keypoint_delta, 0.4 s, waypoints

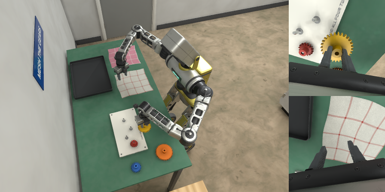R -176 1156 1056, -1 100 0, 71 0 71, 56. L -4 1162 628, 0 100 0, 89 0 46, 25. Base. Camera 1259, 0 80 60, 100 0 0

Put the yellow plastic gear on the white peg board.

R500500500500500500500500500 L438502480475500489519499511 B500500500
